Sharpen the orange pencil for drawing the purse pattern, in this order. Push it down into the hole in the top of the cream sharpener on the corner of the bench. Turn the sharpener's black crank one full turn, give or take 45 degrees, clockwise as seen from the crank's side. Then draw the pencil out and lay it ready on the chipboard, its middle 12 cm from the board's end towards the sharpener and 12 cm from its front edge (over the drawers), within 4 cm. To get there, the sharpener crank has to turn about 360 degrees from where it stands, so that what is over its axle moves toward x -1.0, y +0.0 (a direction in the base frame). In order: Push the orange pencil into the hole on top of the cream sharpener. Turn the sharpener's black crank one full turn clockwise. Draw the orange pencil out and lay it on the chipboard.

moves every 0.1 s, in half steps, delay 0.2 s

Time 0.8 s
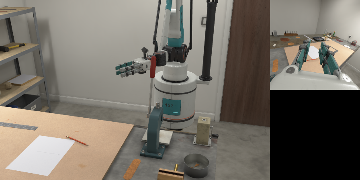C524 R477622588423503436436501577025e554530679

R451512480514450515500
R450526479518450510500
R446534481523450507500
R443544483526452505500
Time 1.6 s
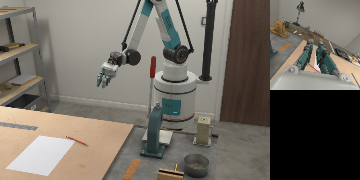C524 R454635579481518403404477514017e528537675

R443566490537460503500
R445568482538462505500
R447568474540464509500
R447568466541464510500
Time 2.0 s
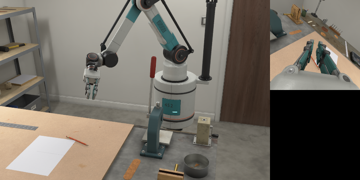C524 R440651576511543411406476477017e512546671

R448568464539464511500
R446568465538464512500
R448566468537466511500
R456562473536468509500
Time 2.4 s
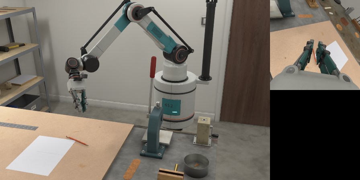C524 R428667568529569434419481445017e499560661

R464558479533472508500
R475556485527476507500
R482556490522480505500
R493552492515486505500
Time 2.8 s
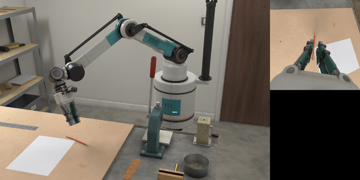C524 R418681563537585462436494423017e489580649

R501544495509492504500
R505526497
R504508500
hold
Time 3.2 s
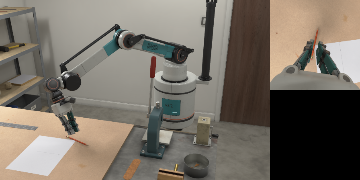C524 R416693561538589475444500417017e485594642

hold
hold
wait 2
R504492502
hold
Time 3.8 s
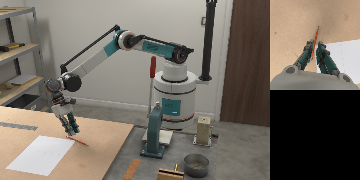C524 R416693561538589475444500417017e485595642

hold
hold
R506510499
R507522496
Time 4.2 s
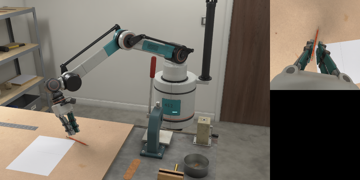C524 R417693561538589474444500417017e485594642

R507524496
R507520496
R508516498
R506514499
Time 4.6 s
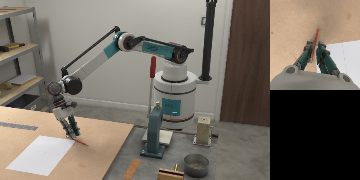C524 R418698560538589474444500417017e485597640

hold
hold
hold
R503500501500500500483
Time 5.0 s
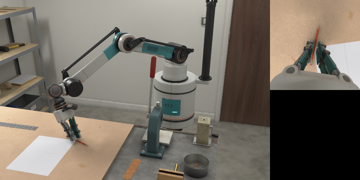C524 R418700559537589474444500417017e485598640

hold
hold
hold
R501488502
R501470502
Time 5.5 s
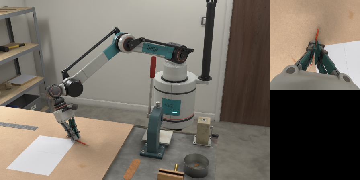C524 R418701559538589474444500417007e485598640

R504454502
R504448502
R503460501
R503480501
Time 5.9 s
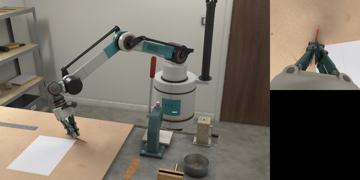C524 R418694559538589474444500417007e486594641

hold
hold
R504472502499502498500
R511446503495504496500
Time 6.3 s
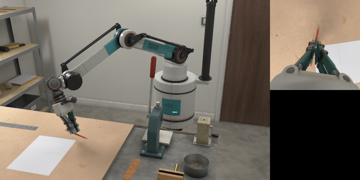C524 R418691559538589474444500417007e486593641

R529428506487510487500
R551418507479518477500
R567408511473524467500
R578400514467528461500
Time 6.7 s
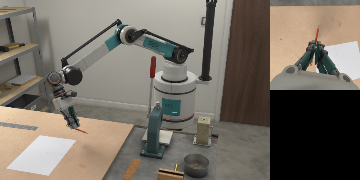C524 R421681560541586469440500420007e488586644

R584396515466530460500
R588392515466530460500
R588388515467530461500
R586386516469530460500
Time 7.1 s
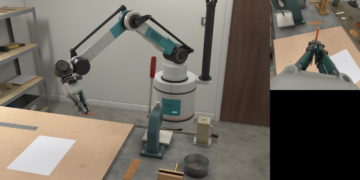C524 R436661562551564443425501434007e495567654

R585386517472530461500
R585388514472530461500
R587388513472532461500
R587388513474532460500
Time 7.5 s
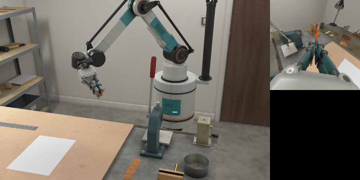C524 R455637566549534420413513452007e509550665

R589388512473530458500
R590390514470530457500
R594396516466528460500
R596398520464524459500
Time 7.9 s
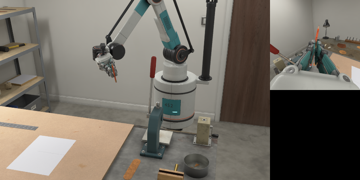C524 R476609569531501405411535471007e534535677

R597402526460518456500
R597406530455514457500
R595416534453510456500
R590426537453506456500
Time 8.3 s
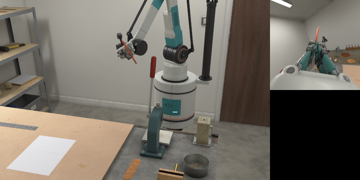C524 R496588574510469406421555473007e554529687

R579440534455502457500
R570454531457500456500
R559472521461498454500
R555488509466494451500
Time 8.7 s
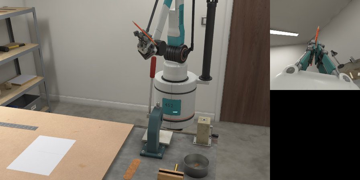C524 R515573581490440421441568456007e562528693

R550502493468494447500
R549514480470494446500
R549528466472496445500
R551542457472498442500
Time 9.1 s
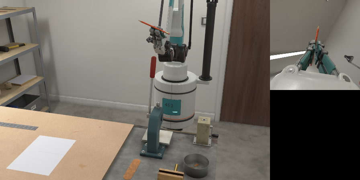C524 R525571582469431435466572439007e562528688

R556556453474500441500
R561570454474504441500
R564580459476508440500
R567590464476510440500
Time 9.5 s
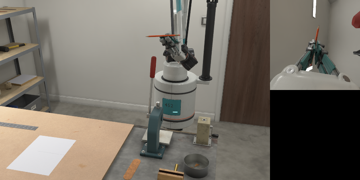C524 R537581573441439448498566425007e568531670

R571596471478510441500
R573598475478508441500
R571598478480510440500
R571596478483510440500
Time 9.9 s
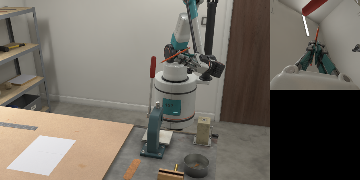C524 R553601565415464461519548414007e581538655

R570592481483510440500
R570586484484510442500
R567578488486510445500
R560568492489512451500
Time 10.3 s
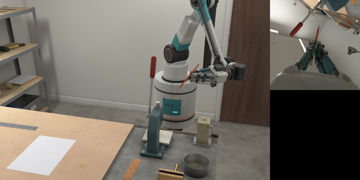C524 R570624560404500471529525407007e591543649

R554560496490512457500
R545554497491510466500
R534548498493508474500
R519542500496506481500
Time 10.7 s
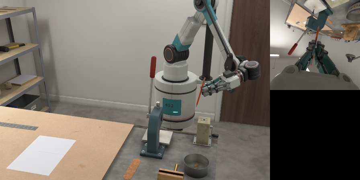C524 R584640558408533478526507404007e596546647

R508530502497504490500
R502514503
hold
hold
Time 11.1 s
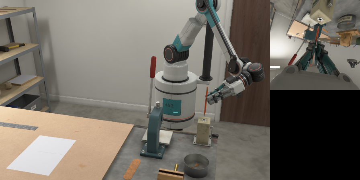C524 R590650558413545481521500402007e598548645

R497496502
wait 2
R496496505
R493496504
R495498503
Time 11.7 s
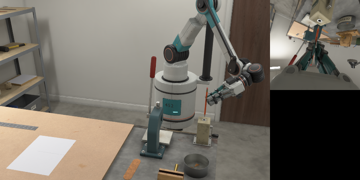C524 R590651558413545481521500402007e598548645

hold
hold
R499498503
R502508503
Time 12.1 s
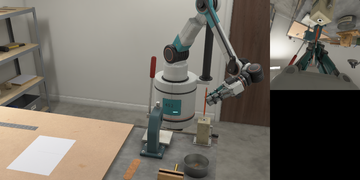C524 R589651558413545481521500402007e598548645

R502518503501500497500
R501524502
R499526503
R498530504
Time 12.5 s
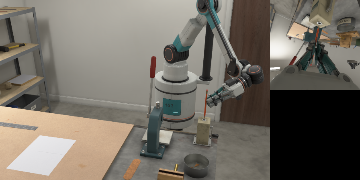C524 R590655558413546481521500402007e599550643

R499534503
R499532503
R499530503
R498522504
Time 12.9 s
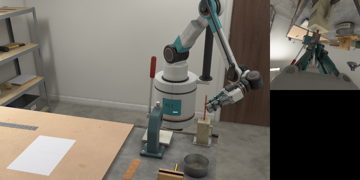C524 R590662558413546481521500402007e602554639

R498516504
R499508503
hold
hold
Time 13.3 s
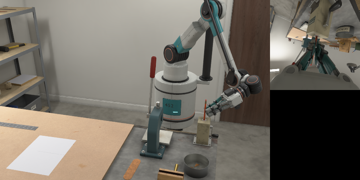C524 R590666558413545481521500402007e603556637

hold
R498500501499500498539
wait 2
R498496504
hold
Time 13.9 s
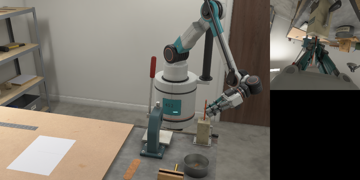C524 R590667558413545481521499402016e603557636

hold
R510496505
R530494508499498498500
R543492509489496493500
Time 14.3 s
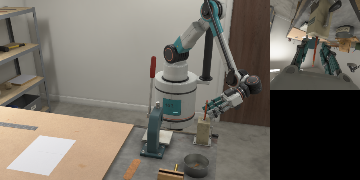C524 R590667558413546481521499402046e603556637

R545492508475494485500
R543504502468498475500
R547528493467506461500
R545542485471510452500
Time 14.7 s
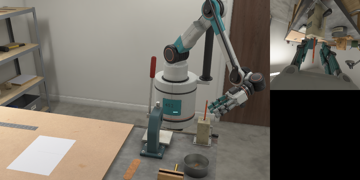C524 R599666559418550472523485404046e605553642

R534542482479510450500
R524542478487510447500
R520546474490510445500
R510546478494510448500
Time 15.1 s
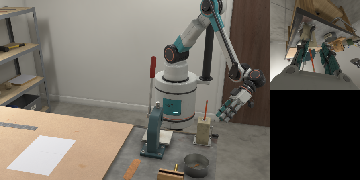C524 R608675556437570467507463407046e601551643

R492542491496510451500
R477536504497510455500
R467534515495508461500
R468538512496506470500
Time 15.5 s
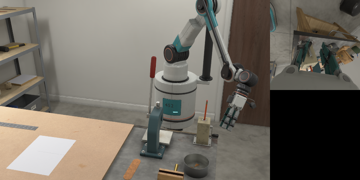C524 R610685552461586468487461409046e596550641

R475542501497504483500
R484540493499502494500
R490532492
R492520495
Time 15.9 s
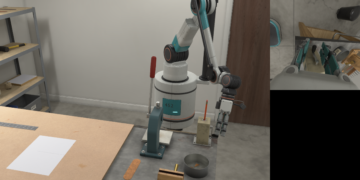C524 R604694553480592467474463411046e590550638

hold
hold
hold
hold
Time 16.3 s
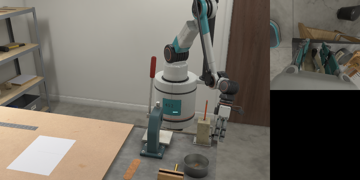C524 R603699551480592467473463411046e590553634

R499498503500500500460
R499498503500500500460
R499496503500500500460
R498496501500500500461
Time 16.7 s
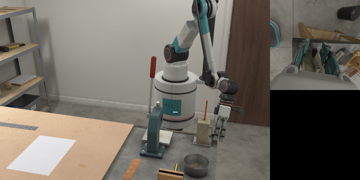C524 R603699551480592468473463411045e590553634

hold
hold
hold
R495498491
R490496480
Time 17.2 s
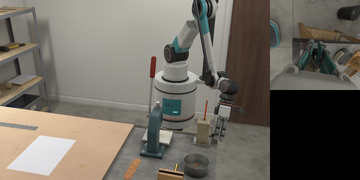C524 R603699551480592468473463411016e590553634

R486490469
R485482463
R487468466
R487456471
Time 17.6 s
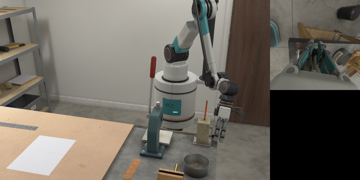C524 R601699546480592468473463411016e589554632

R490446480
R495442491
R499440505
R503442517
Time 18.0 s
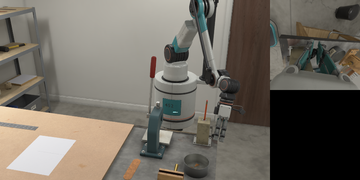C524 R599690540480592467473463411017e586550636

R508446533
R512450544
R516464554
R516480558
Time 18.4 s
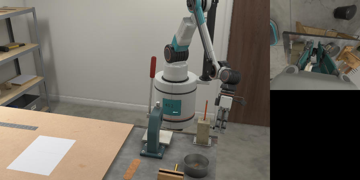C524 R600680542480592467473462411017e584545643

R517496560
R515510556
R514524550
R513534541
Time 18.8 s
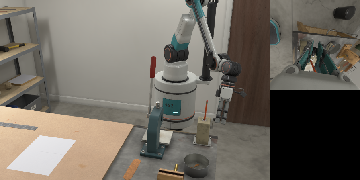C524 R603675555479592466474461412017e584540653

R510544532
R505548520
R501552506
R497554495
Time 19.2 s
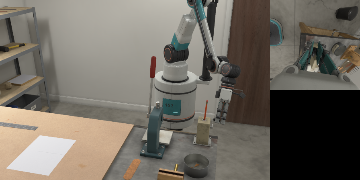C524 R605683562479592466474461412017e588542649

R492550479
R489544467
R486534457
R485518455
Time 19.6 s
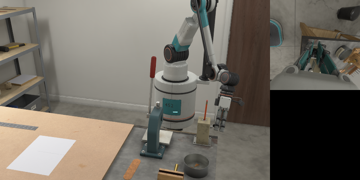C524 R605695560480592468473463411016e591550639

R488504461
R491492470
R496488489
R498486497
